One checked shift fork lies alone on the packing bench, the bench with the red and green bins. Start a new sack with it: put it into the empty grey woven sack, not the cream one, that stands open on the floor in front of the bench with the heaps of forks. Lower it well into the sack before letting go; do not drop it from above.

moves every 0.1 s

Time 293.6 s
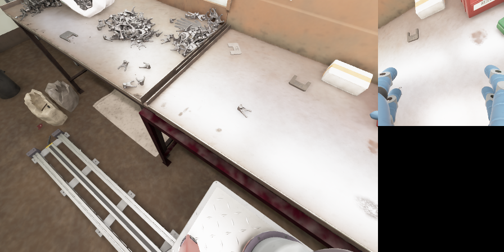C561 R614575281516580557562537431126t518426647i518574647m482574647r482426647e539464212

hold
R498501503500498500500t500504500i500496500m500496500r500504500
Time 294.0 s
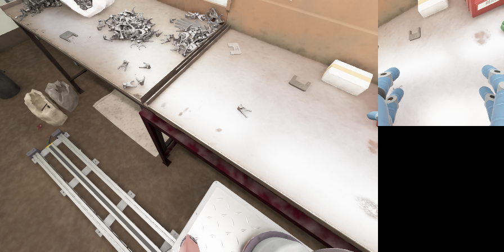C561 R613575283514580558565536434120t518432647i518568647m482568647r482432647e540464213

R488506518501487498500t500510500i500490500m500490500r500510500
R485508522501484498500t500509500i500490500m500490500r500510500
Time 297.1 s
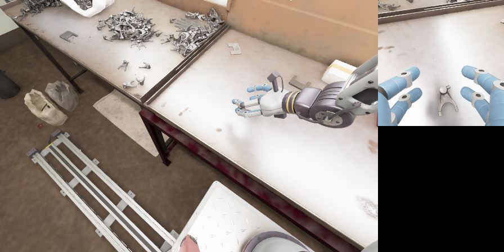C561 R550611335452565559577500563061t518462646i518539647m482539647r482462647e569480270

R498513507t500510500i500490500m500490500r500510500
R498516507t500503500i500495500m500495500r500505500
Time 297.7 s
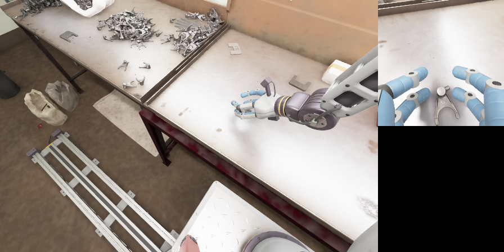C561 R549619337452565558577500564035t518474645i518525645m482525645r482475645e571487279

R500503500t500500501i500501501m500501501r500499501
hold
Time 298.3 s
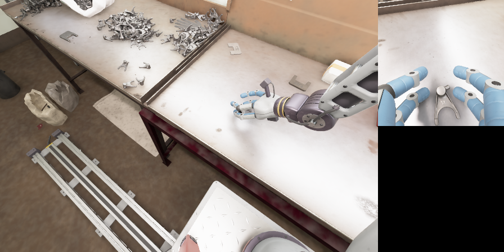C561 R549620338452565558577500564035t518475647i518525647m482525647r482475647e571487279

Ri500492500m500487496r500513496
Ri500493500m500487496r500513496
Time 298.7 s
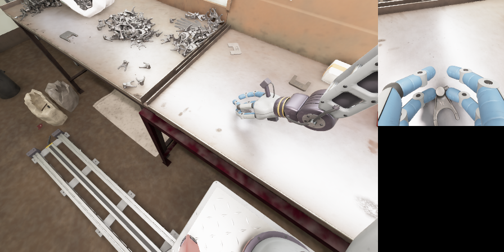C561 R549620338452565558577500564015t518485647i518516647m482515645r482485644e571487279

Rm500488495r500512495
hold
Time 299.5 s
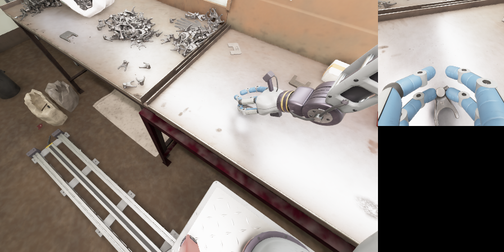C561 R549612339453566559578499562013t518485647i518515647m482515645r482486644e568482273

R501455507500511498500
R501452506500514498500
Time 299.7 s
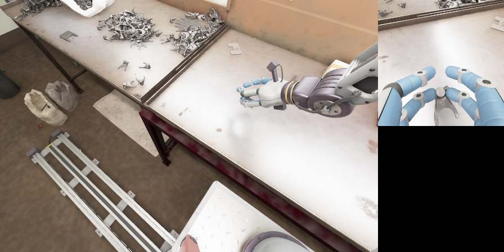C561 R550603340459566562582498557013t518485647i518515647m482515645r482486644e563476264

R501454505501516499500
R501457503501517499500
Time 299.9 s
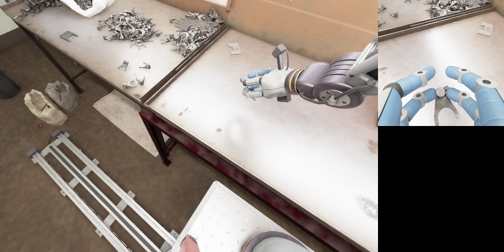C561 R550594341466567567588497547013t518485647i518514647m482515645r482486644e558470254

R500462500501516500500
R499469498501514501500
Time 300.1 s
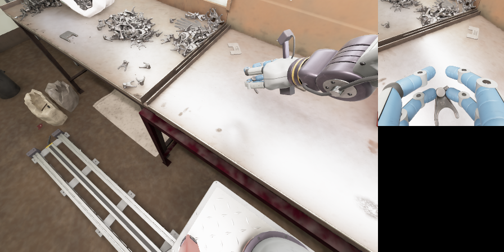C561 R551588342473566570592497539013t518485647i518514647m482515645r482486644e554467244

R499476496501512502500
R499482496501510502500
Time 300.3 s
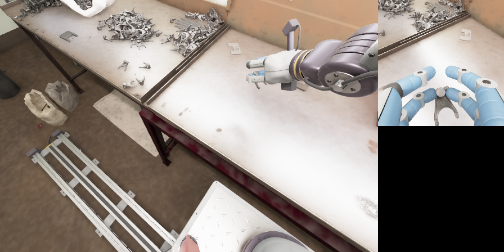C561 R550581341480565573596498528013t518485647i518514647m482515645r482486644e552465237

R500487497501507502500
R499493499
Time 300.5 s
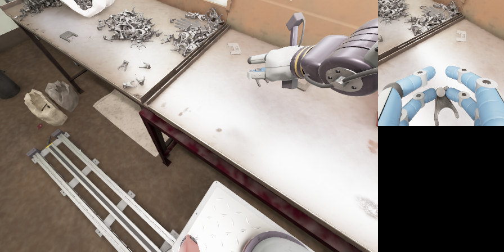C561 R550578340483565574597499524013t518485647i518514647m482515645r482486644e551465234

hold
R500499500
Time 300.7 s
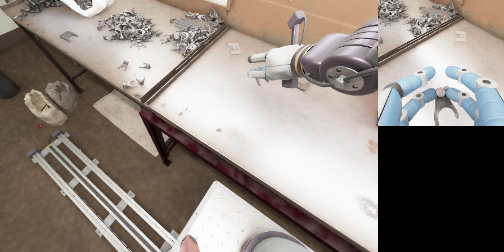C561 R550577340483564575598499522013t518485647i518514647m482515645r482486644e550465233

hold
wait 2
B500502501
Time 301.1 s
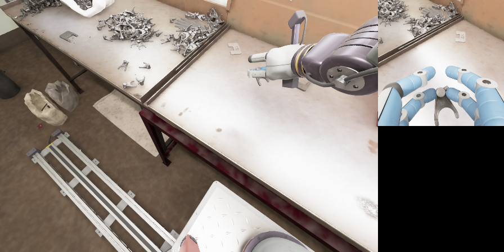C561 R550577340483564575598499522013t518485647i518514647m482515645r482486644e550465233

B500505503
B500509506
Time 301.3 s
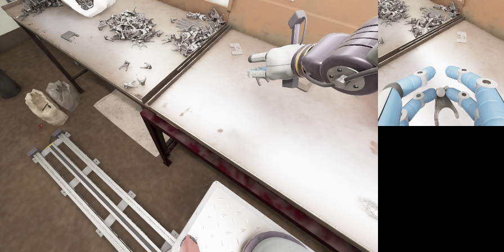C561 R550577340483564575597499522013t518485647i518514647m482515645r482486644e551465233

B500513508
B500517510
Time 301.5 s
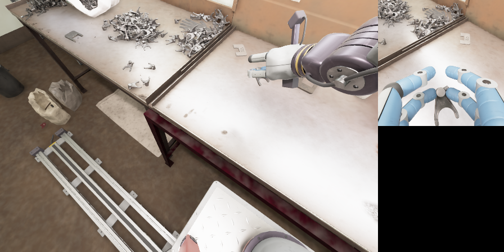C561 R550577340483564575597499522013t518485647i518514647m482515645r482486644e551465232

B500520512
B500524515
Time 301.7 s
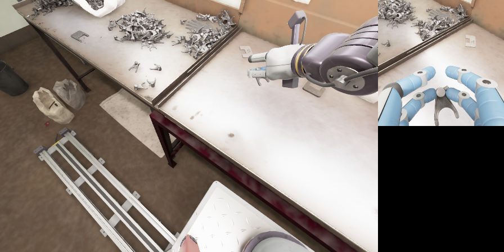C561 R550577340483564575597499522013t518485647i518514647m482515645r482486644e552465232

B501528517
B501532519
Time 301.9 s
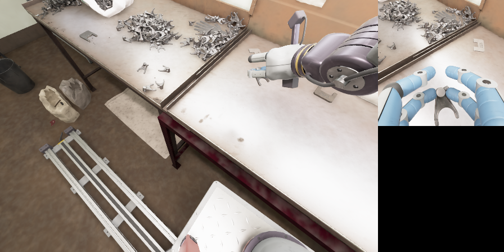C561 R550577340483564575597499522013t518485647i518514647m482515645r482486644e552465231

B502536521
B503539523
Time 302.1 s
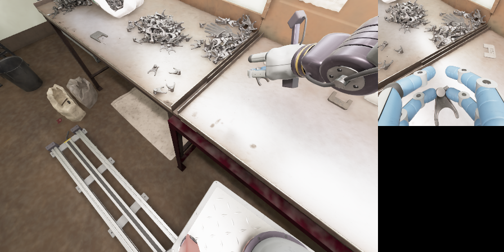C561 R550577340483564575597499522013t518485647i518514647m482515645r482486644e550465233

B503543525
B504546527
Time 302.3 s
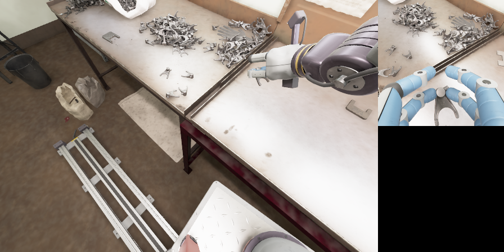C561 R550577340483564575597499522013t518485647i518514647m482515645r482486644e553465231

B506550528
B507553530
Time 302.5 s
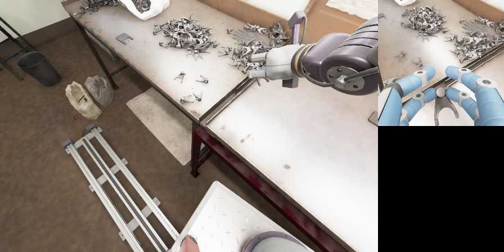C561 R550577340483564575598499522013t518485647i518514647m482515645r482486644e550465233

B508556532
B510559534
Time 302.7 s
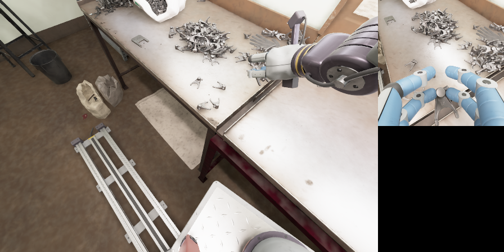C561 R550577340483564575598499522013t518485647i518514647m482515645r482486644e553465230

B512562535
B515565536
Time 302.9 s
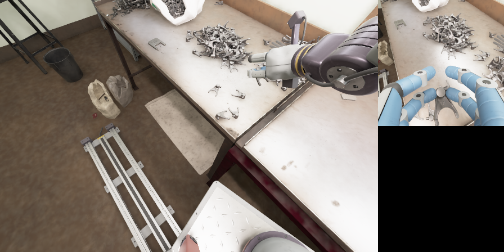C561 R550577340483564575598499522013t518485647i518514647m482515645r482486644e553465229

B517567537
B519569538
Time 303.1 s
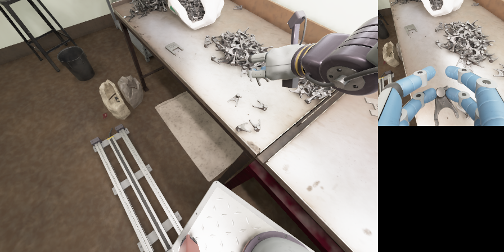C561 R550577340483564575598499522013t518485647i518514647m482515645r482486644e554465229

B521570539
B524571540
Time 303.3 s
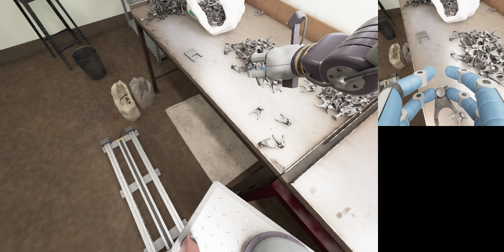C561 R550577340483564575598499522013t518485647i518514647m482515645r482486644e554465229

B527572541
B530572541
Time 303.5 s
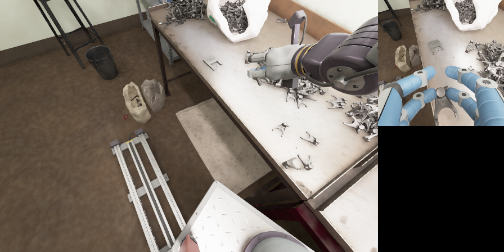C561 R550577340484564575598499522013t518485647i518514647m482515645r482486644e553465228

B532573542
B534573542
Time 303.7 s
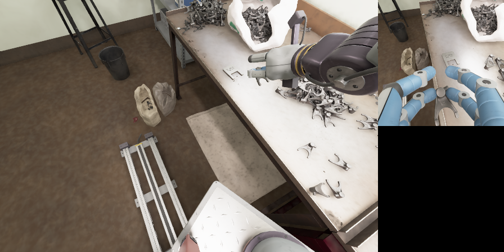C561 R550577340483564575598499522013t518485647i518514647m482515645r482486644e554465228

B536572542
B539570542
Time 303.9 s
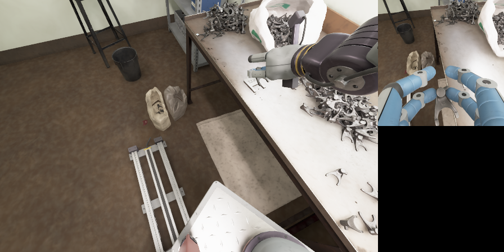C561 R550577340484564575598499522013t518485647i518514647m482515645r482486644e553465228

B541569542
B543568542
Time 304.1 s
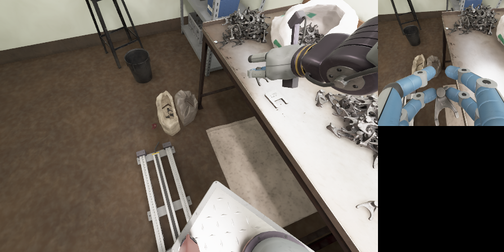C561 R550577340484564575598499522013t518485647i518514647m482515645r482486644e553465228

B544566542
B545563541
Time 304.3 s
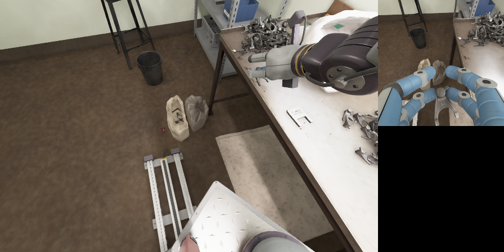C561 R550577340484564575598499522013t518485647i518514647m482515645r482486644e553465228

B546561540
B547558539
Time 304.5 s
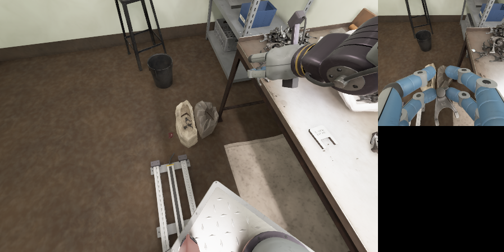C561 R550577340484564575598499522013t518485647i518514647m482515645r482486644e552465228

B548555539
B548552538
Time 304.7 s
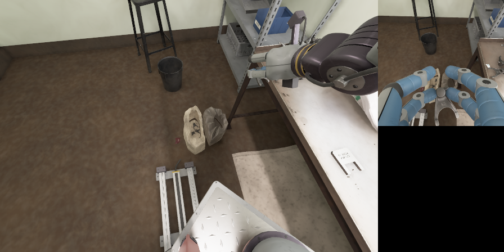C561 R550577340484564575598499522013t518485647i518514647m482515645r482486644e552465228

B547549537
B546546535
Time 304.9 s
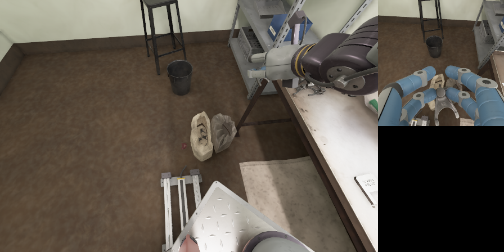C561 R550577340484564575598499522013t518485647i518514647m482515645r482486644e552465229

B545543534
B544540533
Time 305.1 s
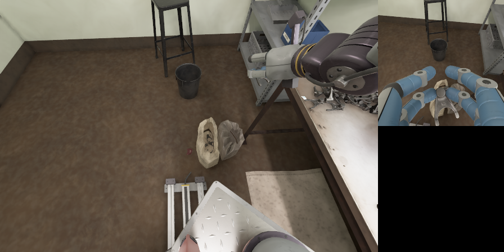C561 R550577340484564575598499522013t518485647i518514647m482515645r482486644e552465229

B543536531
B541532529
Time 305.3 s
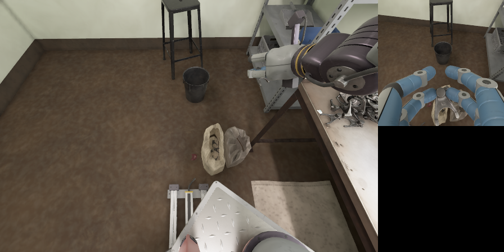C561 R550577340484564575598499522013t518485647i518514647m482515645r482486644e550465233

B539530527
B536528526
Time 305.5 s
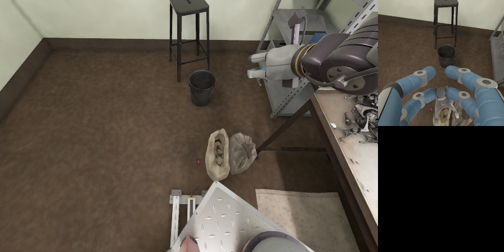C561 R550577340483564575598499522013t518485647i518514647m482515645r482486644e551465230

B534525524
B532521522
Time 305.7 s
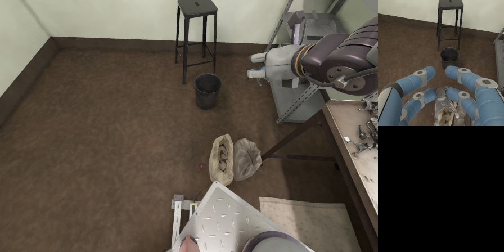C561 R550577340483564575598499522013t518485647i518514647m482515645r482486644e551465230

B529518520
B525516518
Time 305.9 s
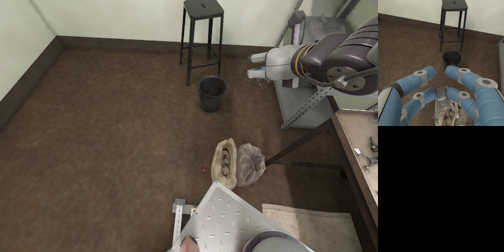C561 R550577340483564575598499522013t518485647i518514647m482515645r482486644e551465231

B522514516
B520512513
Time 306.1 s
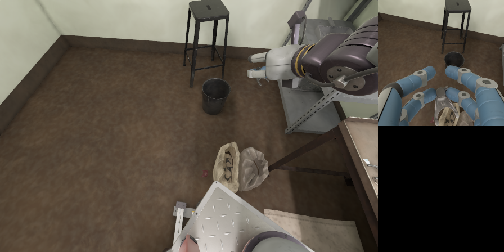C561 R550577340483564575598499522013t518485647i518514647m482515645r482486644e550465233

B517510511
B513508509
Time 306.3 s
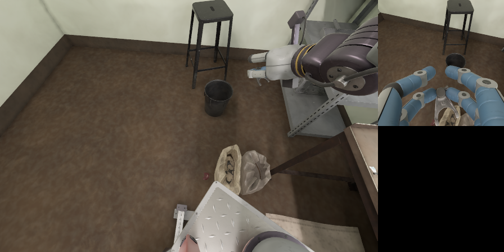C561 R550577340483564575597499522013t518485647i518514647m482515645r482486644e551465232

B509505507
B506503504
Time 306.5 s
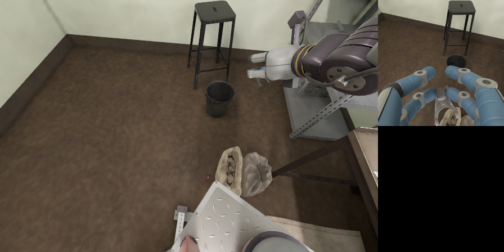C561 R550577340483564575598499522013t518485647i518514647m482515645r482486644e550465232

hold
hold
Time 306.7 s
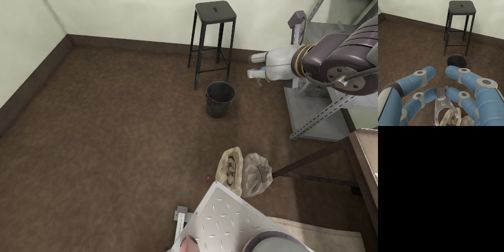C561 R550577340483564575597499522013t518485647i518514647m482515645r482486644e550465233

hold
R500501500
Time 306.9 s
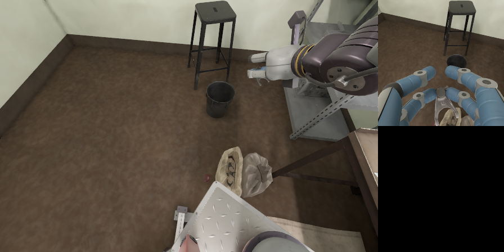C561 R550577340483564575597499522013t518485647i518514647m482515645r482486644e550465233

R500505500e500505500
R500511501e501511500
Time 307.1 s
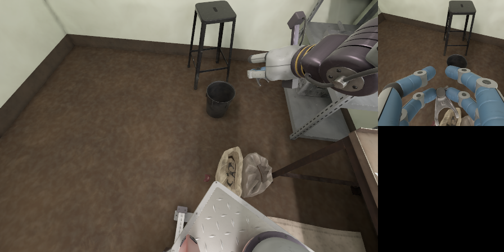C561 R550577340483564575597499522013t518485647i518514647m482515645r482486644e550464233

R500518501e501518500
R500522500e501521501
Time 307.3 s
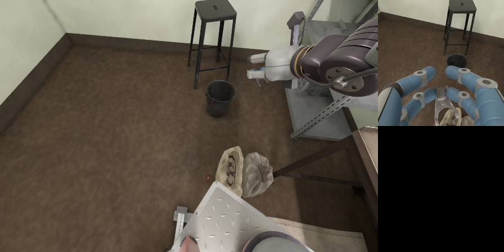C561 R550577340483564575598499522013t518485647i518514647m482515645r482486644e550463233

R500527499e502523505
R500527499e502522505
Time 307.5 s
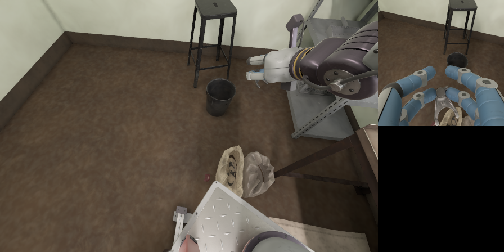C561 R550578339483564575597499522013t518485647i518514647m482515645r482486644e550465233

R500525500e501522503
R500522500e501522500
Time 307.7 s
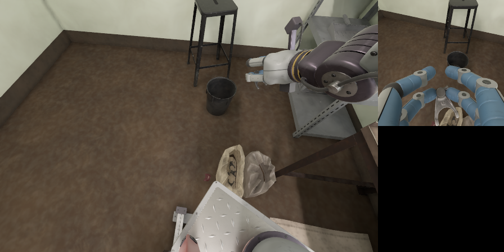C561 R549579339483564575597499522013t518485647i518514647m482515645r482486644e550465234

R500521500e500522499
R500522500e500522499
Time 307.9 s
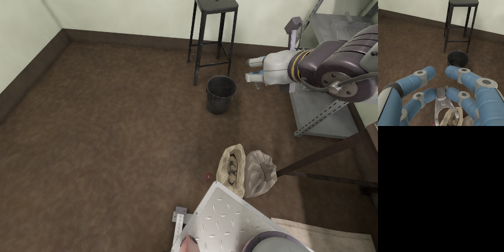C561 R549579339483564575598499522013t518485647i518514647m482515645r482486644e550465233

R499522500e500522499
R499522499e500522499
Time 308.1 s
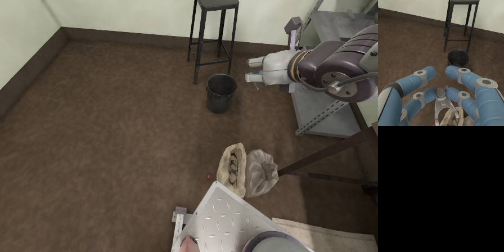C561 R549579339483564575598499522013t518485647i518514647m482515645r482486644e550465233

R500521499e500522499
R500521500e500522499
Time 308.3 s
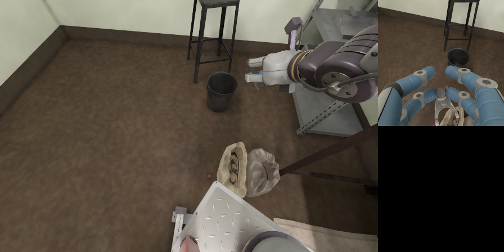C561 R549579338483564575597499522013t518485647i518514647m482515645r482486644e550464233

R500521500e499522498
R500522500e499523499
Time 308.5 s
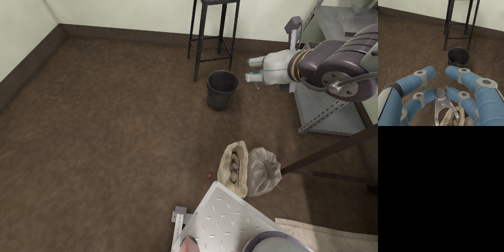C561 R549579339483564575597499522013t518485647i518514647m482515645r482486644e550465233

R500523500e499523499
R500522500e499523499
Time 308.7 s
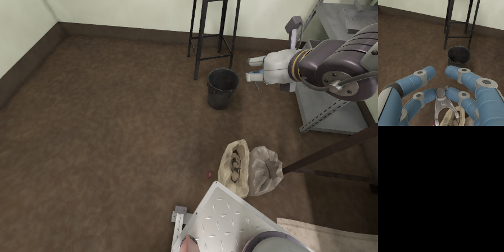C561 R549579339483564575597499522013t518485647i518514647m482515645r482486644e550464234

R500518500e498522496
R500513500e498519493
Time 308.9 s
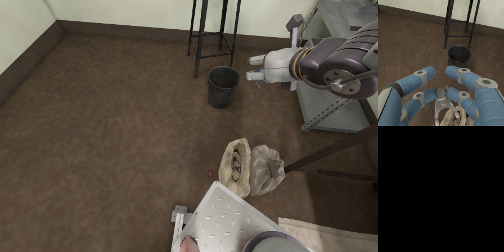C561 R550578339483564575597499522013t518485647i518514647m482515645r482486644e550465233

R500507500e499512495
hold
